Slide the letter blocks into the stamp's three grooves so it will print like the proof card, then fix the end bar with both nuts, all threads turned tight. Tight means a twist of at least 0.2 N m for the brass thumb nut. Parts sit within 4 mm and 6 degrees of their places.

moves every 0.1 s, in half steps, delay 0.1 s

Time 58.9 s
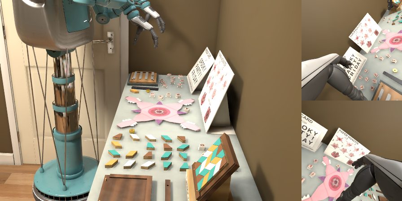C522 R496599677500600500592500460096t515488623i521606624m504606625e433536627 L507599769500600500408500540096t515512623i521394624m504394625e428584806

hold
R500504500e496514497 L500504500
R500512500e495538498 L500512500e499506507
R500524500e492562498 L500524500e500516513
R502536499e492578498 L500536500e502528512
R502546499e491586500 L500546500e499536512
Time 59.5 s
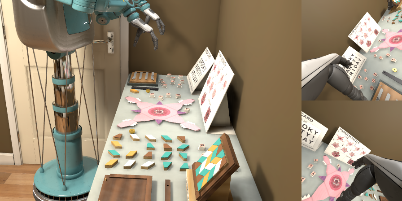C522 R496604677500600500592500460096t515488623i521606624m504606625e431547626 L507604769500600500408500540096t515512623i521394624m504394625e428587808

R500556500e490588503 L500554500e496538509
R500554500e493582504 L500552500e498538508
R500550500e495574503 L500550500e499538507
R500544500e495568503 L500546500e501538506
R500540500e496564502 L500540500e503538505
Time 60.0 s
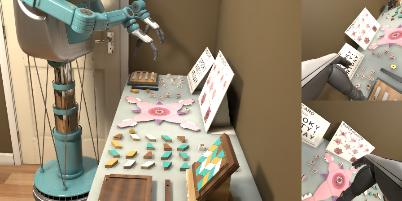C522 R496618676500600500592500460096t515488623i521606624m504606625e430568627 L507618769500600500408500540096t515512623i521394624m504394625e427598811

R500544500e497566504 L500542500e502538504
R501498502e500496500 L501498502
hold
hold
hold
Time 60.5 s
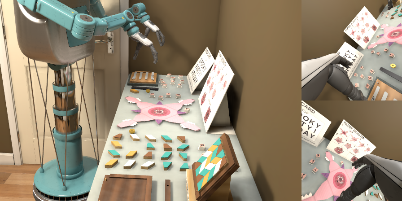C522 R496619676500600500592500460096t515488623i521606624m504606625e429571627 L507619769500600500408500540096t515512623i521394624m504394625e427599811

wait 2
B504495497
B511484492
B518472487
B525462482
B530455479
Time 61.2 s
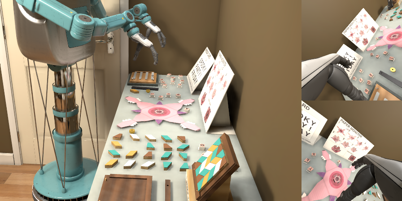C522 R497619664500600500591500458096t515488623i521606624m504606625e429571612 L510620756500600500409500542096t515512623i521394624m504394625e433599796

B531453478
B530455478
L498500501 B526460480
B520469485
B513481491
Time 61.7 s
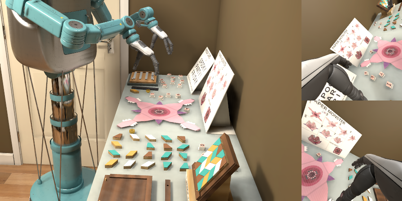C522 R497619625500600500587500451096t515488623i521606624m504606625e425571582 L518619716500600500413500549096t515512623i521394624m504394625e444599764

hold
hold
hold
hold
hold
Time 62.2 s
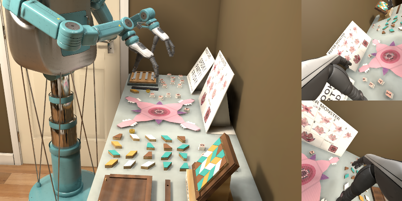C522 R497619622500600500586500450096t515488623i521606624m504606625e425571580 L519620712500600500414500550096t515512623i521394624m504394625e444599762

hold
hold
hold
R500506500e494524506 L500506500
R500520500e486566517 L500520500e502508512
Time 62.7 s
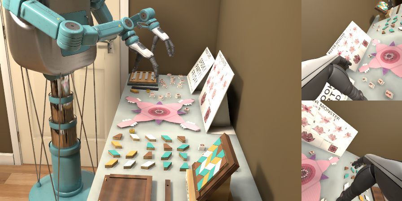C522 R497619621500600500586500450096t515488623i521606624m504606625e424573580 L519620711500600500414500550096t515512623i521394624m504394625e444600762

R500538500e482598526 L500538500e504518520
R500550500e480608531 L500550500e503526519
R500554500e480604535 L502552499e500530513
R500550500e482594535 L500548500e502530512
R500540500e488586536 L500540500e505530513
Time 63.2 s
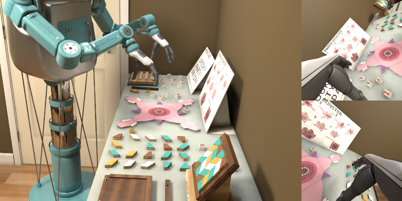C522 R497631621500600500586501450096t515488623i521606624m504606625e419599588 L519631711500600500414500550096t515512623i521394624m504394625e445606767

R500524500e490576537 L500524500e509524513
Re491548534 Le507508510
hold
hold
hold
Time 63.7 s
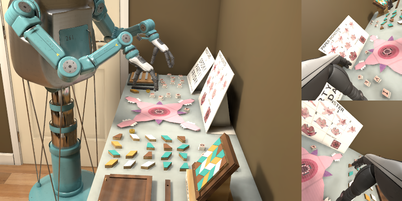C522 R497634621500600500586500450096t515488623i521606624m504606625e418609594 L519635711500600500414500550096t515512623i521394624m504394625e446609768

hold
hold
Li498500500m500513500
Li496500500m500539491
Li495500500m501556468
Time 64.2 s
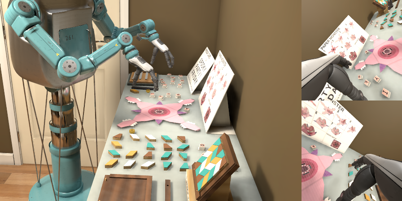C522 R497635621500600500586500450096t515488623i521606624m504606625e418609594 L519635711500600500414500550096t515512623i520394624m504402625e446609768

Lm502545454
Li498500500m502522461
hold
Lm500501493
hold
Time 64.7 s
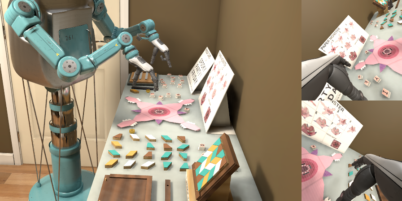C522 R497635621500600500586500450096t515488623i521606624m504606625e418609594 L519635711500600500414500550072t515512623i516395624m506456576e446609768

L501504506500494500500t500496501i500504501m500500499
L507512521500482500500t500490501i500510501
L515522540500464500500t500488501i500512501
L525532559500444500500t500487500i500513500
L531542574500432500500t500488500i500513500
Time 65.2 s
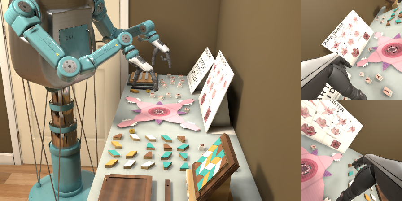C522 R497635621500600500586500450096t515488623i521606624m504606625e418609594 L521638717500600500406500533055t515501624i516406625m506456574e442612766

L535546581500426500500t500488500i500513500
L534546584502422499500t500487500i500513500
L534546584502422499500t500488500i500512500
L533546582502422499500t500490500i500505500
L536546583502422499500t500502500
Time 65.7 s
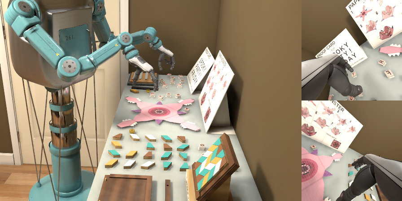C522 R497635621500600500586500450096t515488623i521606624m504606625e418609594 L530650739500600499406499466026t515482624i516426625m506456574e441620755

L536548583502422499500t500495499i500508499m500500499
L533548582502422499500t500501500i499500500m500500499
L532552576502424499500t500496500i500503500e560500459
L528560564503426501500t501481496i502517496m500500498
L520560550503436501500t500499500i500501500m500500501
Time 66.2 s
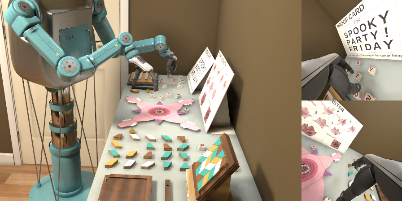C522 R497635621500600500586500450096t515488623i521606624m504606625e418609594 L538664760500600499450499413020t515479624i515430625m506456573e455622743

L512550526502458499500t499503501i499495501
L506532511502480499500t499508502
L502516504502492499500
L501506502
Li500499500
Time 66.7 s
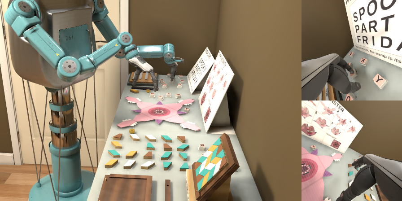C522 R497635621500600500586500450096t515488623i521606624m504606625e418609594 L540673765500600500476500403020t515478625i515429626m506456574e461621739

hold
hold
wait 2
L500488500
L499476503500502500500i500501500
L499468507500516500500
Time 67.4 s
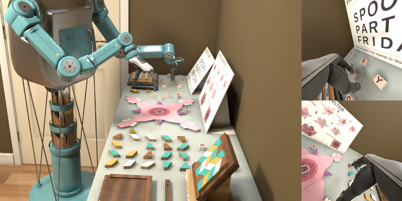C522 R497635621500600500586500450096t515488623i521606624m504606625e418609594 L540671765500600500475500403020t515478625i515429626m506456574e460621739

L498470513500532500500
L498478517500556500500
L499488519500574500500
L500496521498582501500
L500502521498584501500e453466582
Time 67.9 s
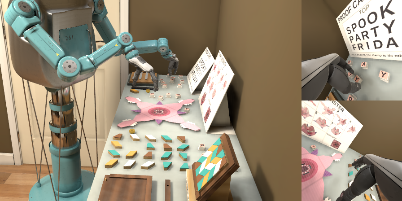C522 R497635621500600500586500450096t515488623i521606624m504606625e418609594 L540666769499600500430500429020t515478625i515429626m506456574e449619753

L499506519499584498500
L498510517499584498500
L497514515497584499500
L498516513498582501500
L499516512498578501500
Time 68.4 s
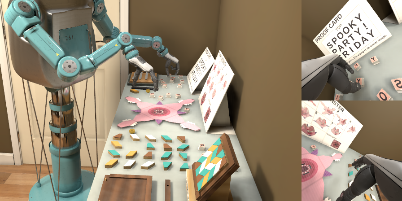C522 R497635621500600500586500450096t515488623i521606624m504606625e418609594 L539669773499600501400499497020t515478625i515429626m506456574e445606771

L501516511497572499500e537472510
L501514511499552498500
L501514506499532498500
L499510503500516500500
L500506500
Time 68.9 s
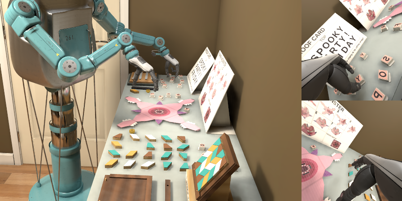C522 R497635621500600500586500450096t515488623i521606624m504606625e418609594 L539673775500600500407500538020t515478625i515429626m506456574e452603771

hold
L500502500500500500500
hold
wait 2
L502514499500498500500
L504528498500496500500t501496500i500503500
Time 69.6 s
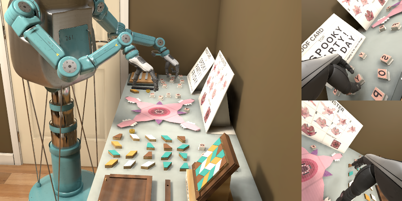C522 R497635621500600500586500450096t515488623i521606624m504606625e418609594 L540674775500600500407500538020t515478625i515429626m506456574e453603770

L503532496t501494500i500505500
L502526499t500494500i500505500
L500514500t500495500i500506500
Lt500495500i500506500
Lt500499500i500501500
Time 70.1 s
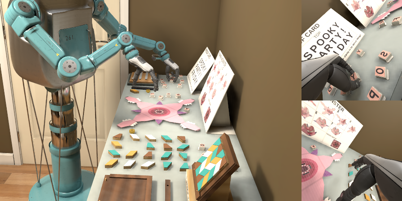C522 R497635621500600500586500450096t515488623i521606624m504606625e418609594 L540679774500600500407500537010t515471625i515436626m506456574e455605767

Lt500494498i500506498m500500499
Lt501488496i502512496m500500497
Lt501484495i502515495
Lm500500497
Li502515495m500500497
L500498500m500500497
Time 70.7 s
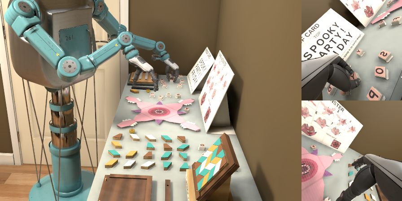C522 R497635621500600500586500450096t515488623i521606624m504606625e418609594 L540679775500600500407500537007t515469624i515437625m506456571e455605767

L500486500m500500497
L500472500
L497452499500496500500m500500497
L491440496500494500500
L466444487500488500500m500500497
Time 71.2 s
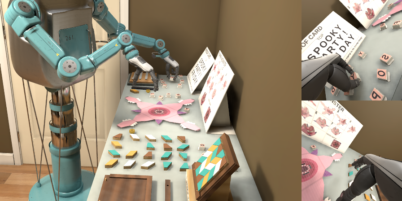C522 R497635621500600500586500450096t515488623i521606624m504606625e418609594 L540672774500600500406500535007t515469624i515438625m507456567e450602773

L437458475500482500500
L417476468498480501500m500500497
L411492466498480501500
L411502466498480501500
L411502466500480500500
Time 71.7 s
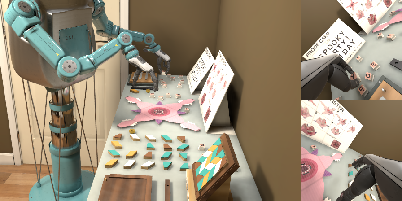C522 R497635621500600500586500450096t515488623i521606624m504606625e418609594 L521664767500600500402500520007t515469624i515438625m507456563e426601778

L417510468500482500500
L428520471498484501500
L451526481498488501500
L474524489
L490516494
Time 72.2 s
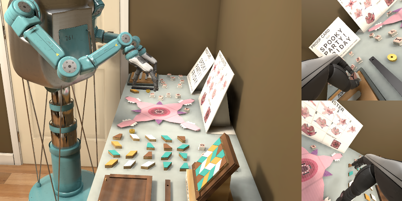C522 R497635621500600500586500450096t515488623i521606624m504606625e418609594 L503668760500600500400500505007t515469624i515438625m507456563e409607771

L496508497
L500504500
hold
L500500500500498500500
hold
